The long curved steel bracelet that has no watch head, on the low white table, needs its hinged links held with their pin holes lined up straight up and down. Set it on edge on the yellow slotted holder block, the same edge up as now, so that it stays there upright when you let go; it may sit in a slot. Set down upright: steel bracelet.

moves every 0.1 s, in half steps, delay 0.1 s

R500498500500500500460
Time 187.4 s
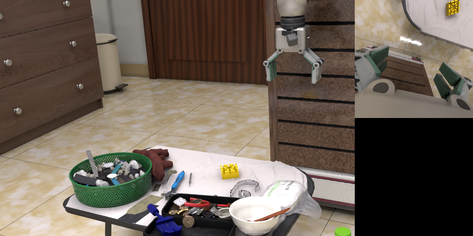C518 R571588576500600500414500552112

R493502494500500500460
R482508481500500500460
R463518459
R445528440502498501500
R432534428502498501460
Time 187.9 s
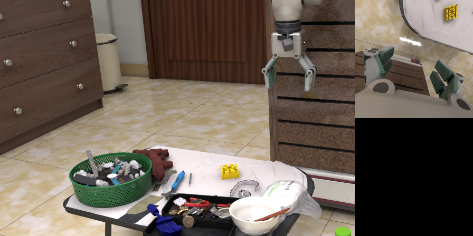C518 R564592569500600500414500551072

R429536423500498500460
R429538423500498500460
R431540424500498500460
R431542424499498502460
R432544426498498501460
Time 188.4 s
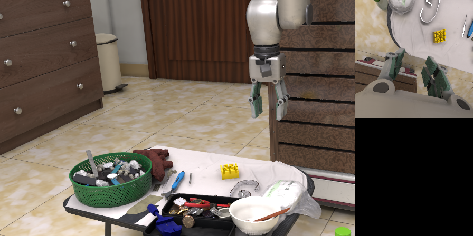C518 R546603550500600501413500550031

R432544426
R434546429500498500500
R436550429
R435556431499498502500
R442558437498498501500
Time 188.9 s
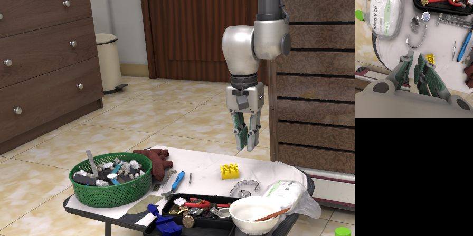C518 R529616531501600501412500548014

R452556448498498501500
R465544462
R479530478
R490516489
R497506495
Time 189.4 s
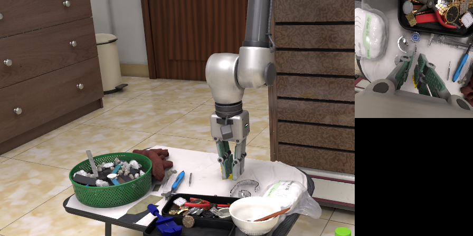C518 R521626523500600501412500547014

hold
hold
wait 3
R501494502
hold
hold
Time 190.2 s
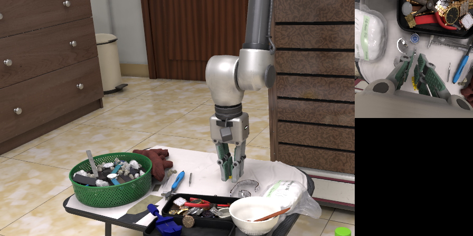C518 R521627523500600500412500547014

hold
R501502502
R503510503
R503522505
R501528502
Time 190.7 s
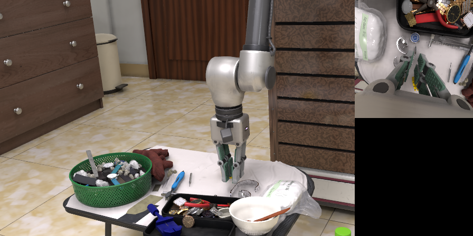C518 R521629523500600500412500547014

R501526502
R500518500
R501512502
R500506500
R502502501
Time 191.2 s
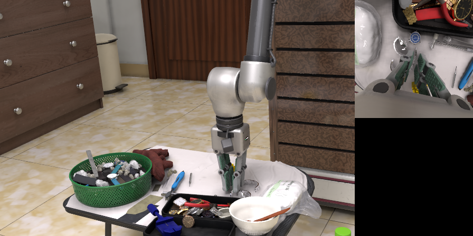C518 R521635523500600500412500547014

hold
hold
hold
R500496500500500500486
hold
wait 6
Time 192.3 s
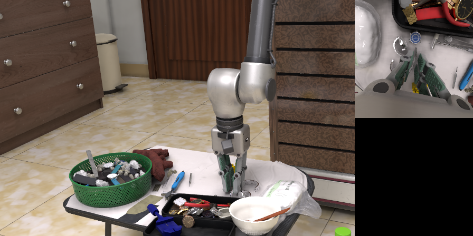C518 R521635523500600500412500547003

hold
hold
R501492502
R501484502
R500472500
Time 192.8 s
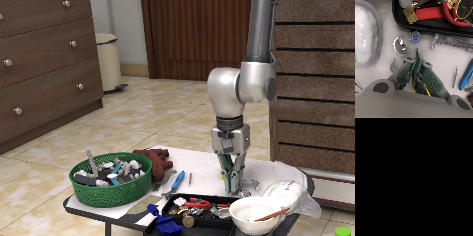C518 R521634523500600500412500547003

R500462500
R499456504
R498458514
R497466526502502499500
R496480522
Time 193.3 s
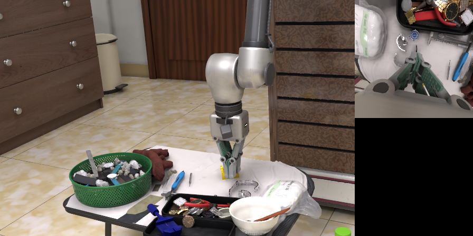C518 R520625526500600500412500548000

R499492512
hold
R500496500500500500514
R501500496
R502506492498500501500
R503516490
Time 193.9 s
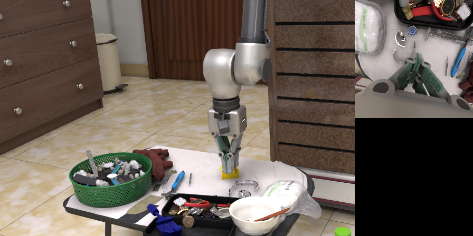C518 R520625527501600501412500548008

R501522488
R500528492500502500500
R502532494
R501528498
R501522498500502500500
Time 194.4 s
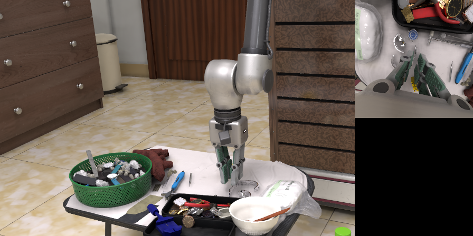C518 R520632525500600500413500549014

R500514500
R500508500
hold
R500498500
hold
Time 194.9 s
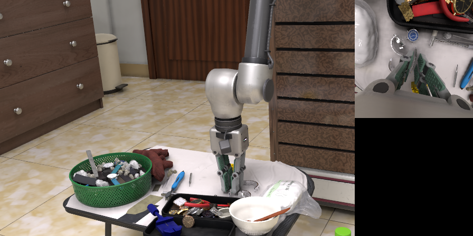C518 R520635524500600500413500550014

hold
R500496500499500502486
hold
hold
hold
hold
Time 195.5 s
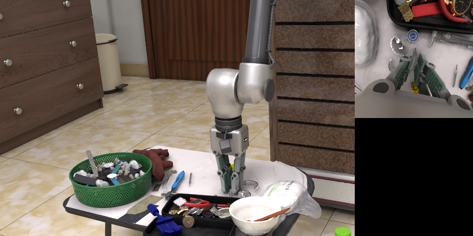C518 R520635524500600500413500550010

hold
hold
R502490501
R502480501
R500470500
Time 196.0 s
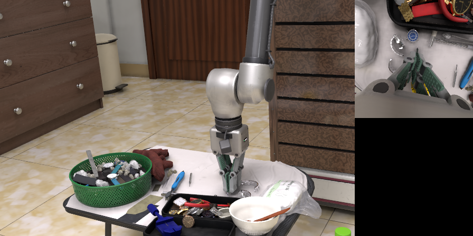C518 R520634524500600500413500550003

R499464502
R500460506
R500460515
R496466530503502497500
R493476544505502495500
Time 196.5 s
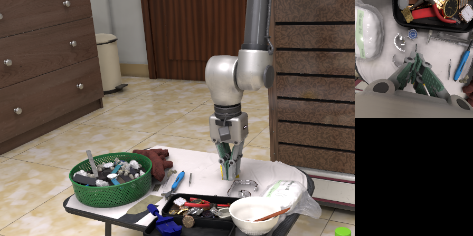C518 R520626526500600500413500550000

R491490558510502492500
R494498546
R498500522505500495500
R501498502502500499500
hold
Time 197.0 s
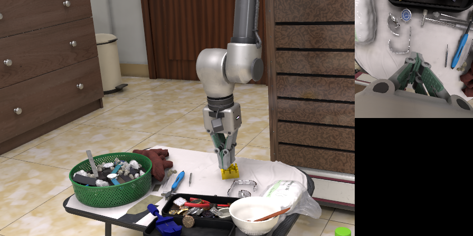C518 R518625536504600505414501551000

hold
R502498484495496503514
R502502468492490506500
R505516450492484506500
R506532446495482505500
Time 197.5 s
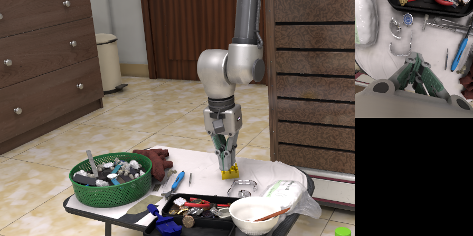C518 R519625532502600503412501548000

R504534460495484503500
R502528484498490501500
R501518496
R502514501
R500510500
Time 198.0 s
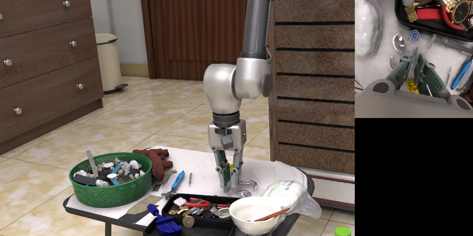C518 R519633524500600501408500539014

R499510502
R500510500
R502508501
hold
hold
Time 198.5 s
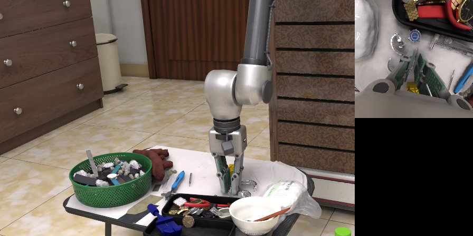C518 R519636525500600501408500539014

hold
R500498500498498499486
hold
R500496500500500500500
hold
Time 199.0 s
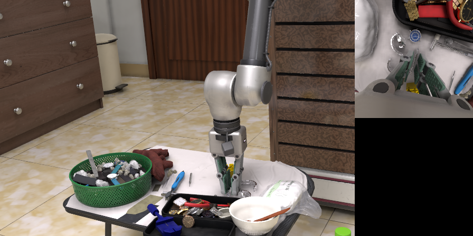C518 R519636524500600500408500538010

hold
hold
R502492501
R502482501
R500472500
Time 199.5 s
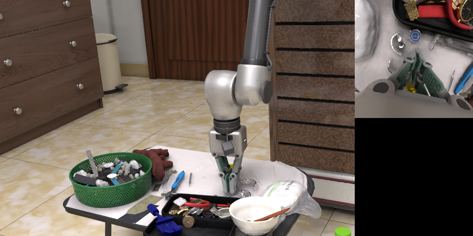C518 R519635524500600500408500538003

R500462500
R500460506
R499458512500502500500
R497466526502506499500
R495474542505510497500
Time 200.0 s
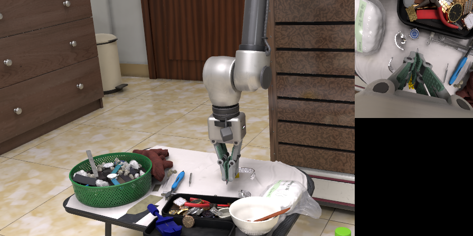C518 R519627526500600500408500539003

R494486556510512494500
R493496564513514491500
R494504563513512489500
R494506561511510490500
R496504548508508494500
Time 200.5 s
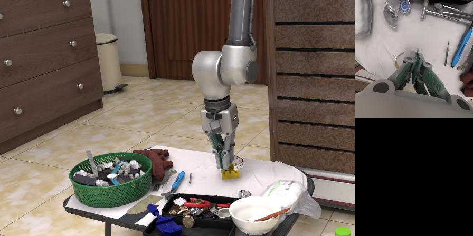C518 R517626542508599509413503549003

R497502534505506497500
R499500520
R499498510
hold
hold
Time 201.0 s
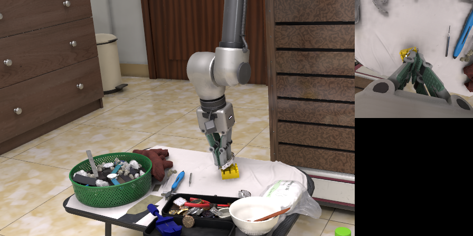C518 R517627547510599511414503552003

hold
R502498501497500503500
R503500503495502505500
R505504503492500508500
R503506503491500510500
R503506503492500508500
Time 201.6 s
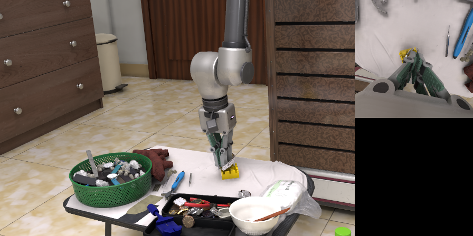C518 R517629547505600506414501552003

R503504503493500504500
R501504502495500503500
R502502501
R500502500
R500502500
